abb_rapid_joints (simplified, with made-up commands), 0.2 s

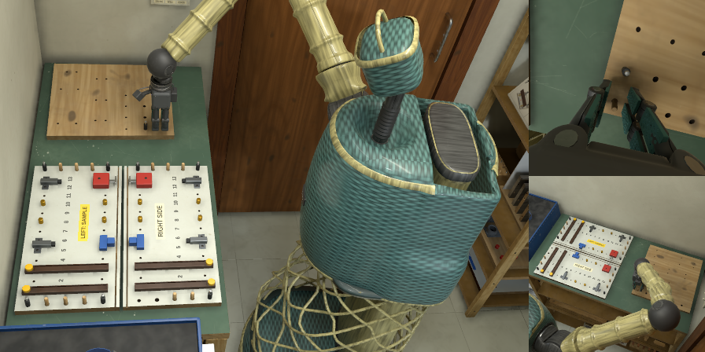R joints 145 43 18 118 -64 -52 31, 637 -342 51, 0 -1 -100, 17 -99 1, 30. Torso joints 579. Base. Camera 479 1203 1472, -9 -69 -72, -99 -1 14
MoveAbsJ [145.2,43.3,17.6,118.0,-64.1,-52.4,31.5], v10, fine, tool0;
g_MoveTo 30.0;
Set_torso [579.3];
Set_base [0.0,0.0,0.0];

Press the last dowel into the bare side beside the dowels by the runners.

MoveAbsJ [144.4,43.5,17.7,118.1,-65.1,-51.9,32.2], v40, fine, tool0;
